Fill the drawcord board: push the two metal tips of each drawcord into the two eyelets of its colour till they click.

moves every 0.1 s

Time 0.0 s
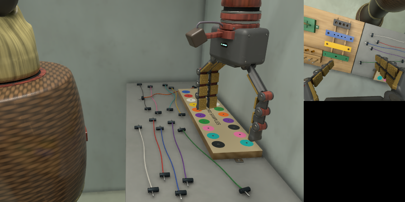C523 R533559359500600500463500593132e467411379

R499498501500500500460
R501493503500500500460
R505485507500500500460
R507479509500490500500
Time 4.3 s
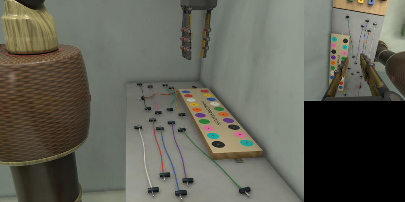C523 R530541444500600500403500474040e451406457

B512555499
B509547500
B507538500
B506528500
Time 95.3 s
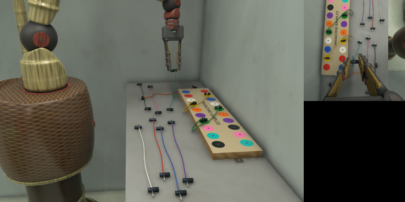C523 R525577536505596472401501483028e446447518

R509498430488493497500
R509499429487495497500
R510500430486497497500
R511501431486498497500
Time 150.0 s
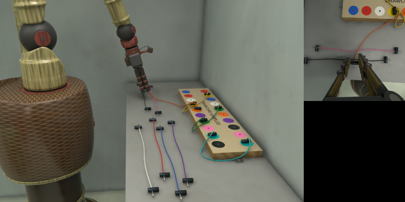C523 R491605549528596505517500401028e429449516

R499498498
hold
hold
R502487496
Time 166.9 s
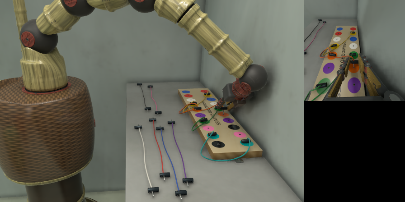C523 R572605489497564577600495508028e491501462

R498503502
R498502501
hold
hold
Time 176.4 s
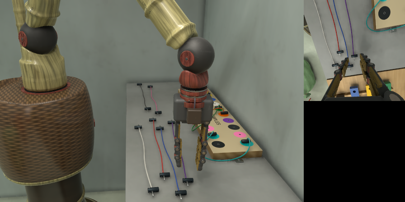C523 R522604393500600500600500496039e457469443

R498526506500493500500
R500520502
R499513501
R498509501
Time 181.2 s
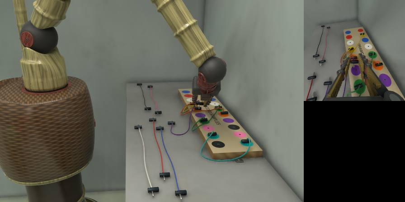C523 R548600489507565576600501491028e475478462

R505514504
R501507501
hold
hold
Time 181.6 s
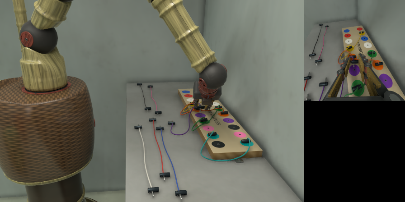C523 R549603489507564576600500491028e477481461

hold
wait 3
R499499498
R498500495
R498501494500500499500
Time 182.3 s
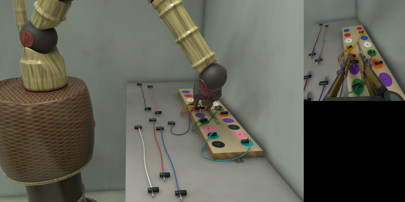C523 R549604488507564576600500490028e477482461

R498502496
R499503499
R499504501
R499503501
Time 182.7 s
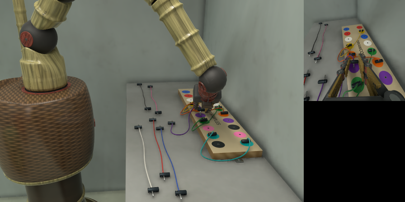C523 R549606487508564576600499490028e478483460

R499502501
R499501500
hold
hold
R498499499497500500500
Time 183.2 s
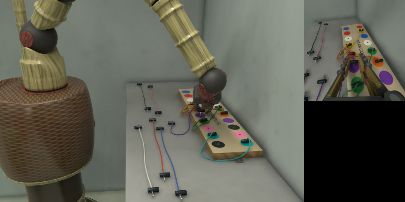C523 R549606487508564576600499490028e478484460

R498499498494500501500
R498499497490500501497
R498500496487500501500
R498500496483500502500
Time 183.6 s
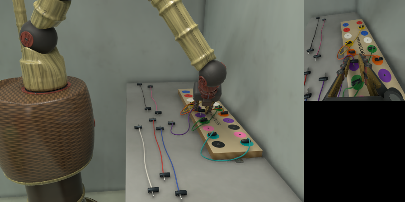C523 R549606486507572569600499490029e477479463

R498500497480500502500
R498500500478500502500
R498500502476500502500
R498500503475500502500
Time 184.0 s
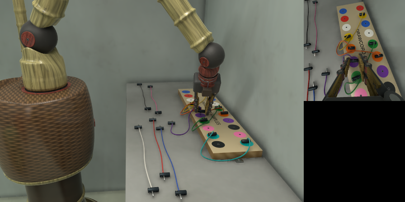C523 R549607486505589545599500490028e474471472

R498501504475500502500
R498502504476500502500
R498503503477500502490
R499503502482500502490
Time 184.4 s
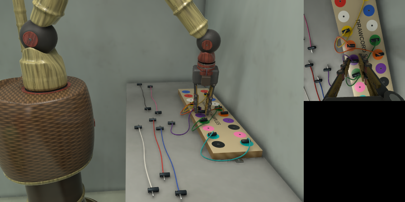C523 R549607487502599513599500490028e472466485

R498504502487500501490
R498504501492500501500
R497505500
R497506500
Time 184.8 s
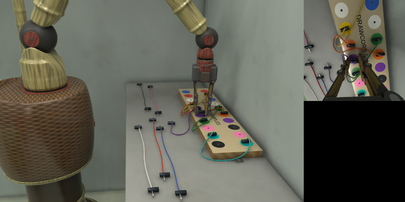C523 R549608487501600500599499490027e473466490

R496505500
hold
hold
R497502501500500501510
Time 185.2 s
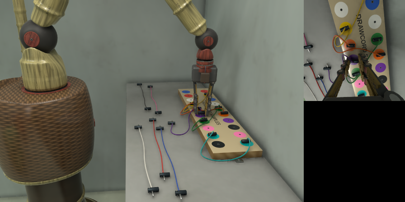C523 R549609487501600500599499490027e473466490

R498500501500500501507
hold
R498498501
R497489503
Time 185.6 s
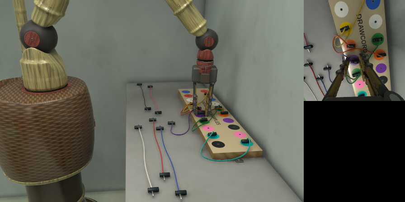C523 R549609488500600500599500490035e473467490

R498480504
R498482504
hold
hold
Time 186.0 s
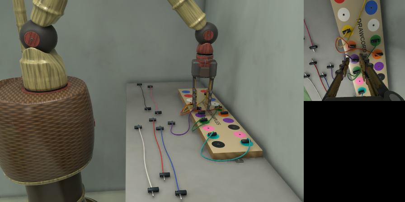C523 R548604489500600500599500490034e471464491

R500499501500500500479
hold
R498498500
hold
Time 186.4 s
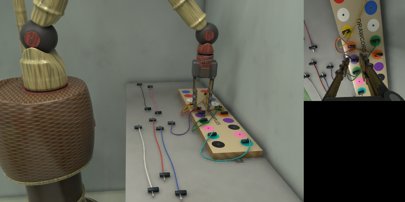C523 R549604489500600500599500490034e471464491

hold
hold
hold
hold
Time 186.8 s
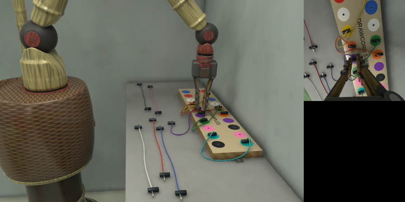C523 R549604489500600500599500490013e471464491

R499499501
R498504501
R497509501
R496511500
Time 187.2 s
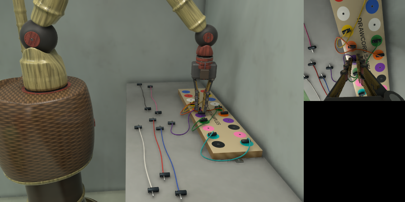C523 R549606489500600500599500490013e472464491

R495511500
R494515500
R493517501
R493517501
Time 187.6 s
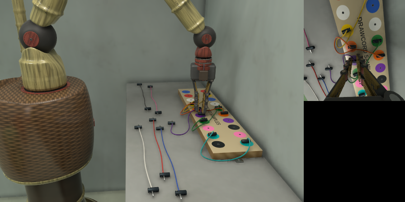C523 R548607489502600499599498490014e472465491

hold
R500499500500500500500
hold
hold
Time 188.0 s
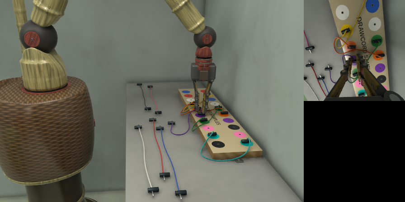C523 R549607489502600499599498490013e472465491

hold
hold
R498499499501500501500
R497498499502500501526
R497488499
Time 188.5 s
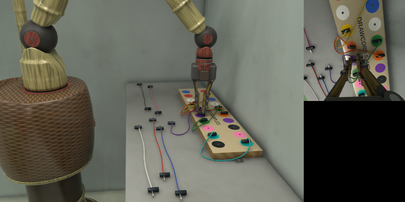C523 R549607489501600500599499490013e472465490

R495476499500497501500
R492469498500481500500
R487472498500464500500
R482479496500451500500
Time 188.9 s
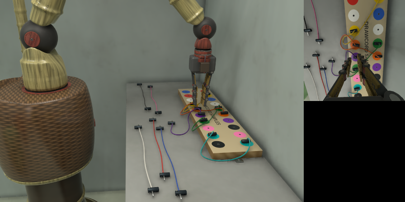C523 R545598488500600501599499514024e466459490

R481485496499446500500
R480491495499445500500
R481494494500445500500
R481496493500445501500
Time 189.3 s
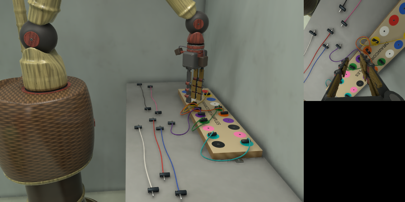C523 R538594486501600500563499578039e460454489

R482497493500444501500
R482499493499444500500
R484499492500444500500
R484500492500445500500
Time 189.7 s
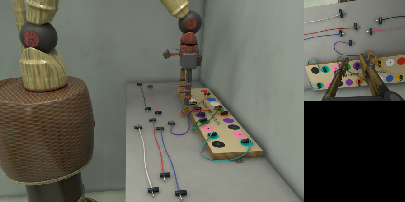C523 R531594483500600500490500600039e456452488

R486501493500445500500
R486504494499445500500
R486505494499444500500
R486507494500445500500
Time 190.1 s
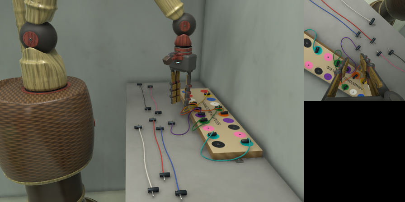C523 R526596480500600499424500565039e454451487

R487508495500448500500
R486511496500458500500
R485512497500470500500
R486511497500484500500
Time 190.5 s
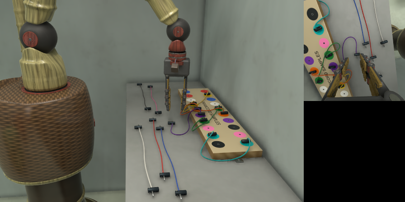C523 R521600478500600500401500511039e453451486

R488508498
R493504499
R496501500
hold
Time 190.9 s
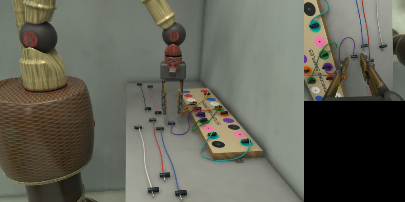C523 R518603478500600500400500506039e453452485

hold
hold
R499498500
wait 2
R500510497506499499500
R500521495511499499500
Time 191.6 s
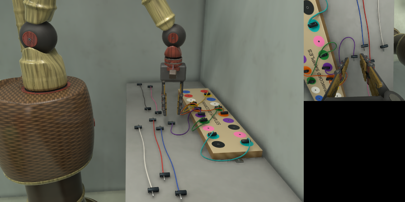C523 R518606477501600504400501505039e454452484

R499526494510499499500
R500521497
R499515500
R499509502
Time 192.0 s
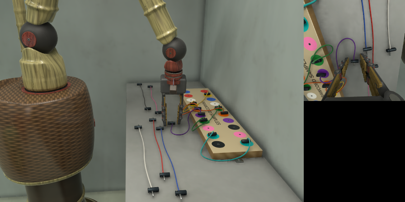C523 R519614476501599511400501504039e459458480

R499504501
hold
hold
hold
R498498501
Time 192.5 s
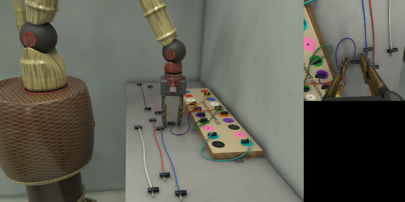C523 R518615476502599511400501504039e460459480

R498498501500500500487
hold
hold
hold
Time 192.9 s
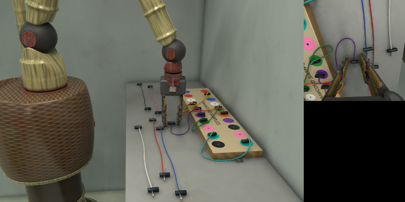C523 R518615476501599511400501504034e460459480

hold
hold
R499498501496500500500
R499498502490500500500
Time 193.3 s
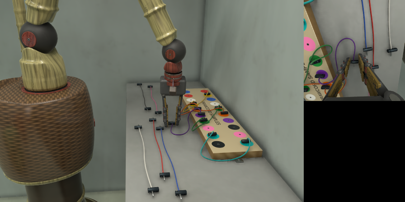C523 R518615476501600509400501504028e460459480

R499497504485500500500
R499497505483500500500
R499497504483500501500
R499498503483500501500
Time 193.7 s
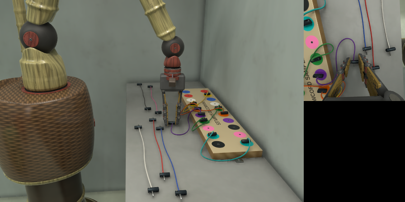C523 R518615478500599488400501504028e461458489

R499495502486500500500
R499490502490500500500
R499482501495500500500
R499475501497500500500
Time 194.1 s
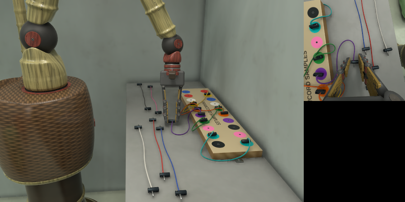C523 R518611478500596473400501504028e459458495

R499476500
R499486500
hold
hold
